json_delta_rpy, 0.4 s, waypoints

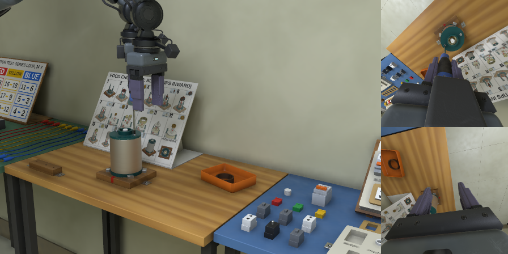R 383 -277 288, 1 0 -100, -93 -37 -1, 62. L 447 -73 294, -1 0 -100, 41 91 0, 30. Base. Camera -109 -1184 514, 54 80 -27, 83 -56 1

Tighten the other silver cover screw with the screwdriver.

{"right": {"position": {"x": 0.5, "y": 0.0, "z": 0.0}, "rotation": {"roll": 0.1, "pitch": 0.1, "yaw": 0.1}}, "left": {"position": {"x": 0.8, "y": 0.1, "z": -1.6}, "rotation": {"roll": -0.3, "pitch": 0.1, "yaw": -49.2}, "grip": 0.01}, "base": {"forward": 0.2, "left": -0.2, "turn_left": 0.0}}
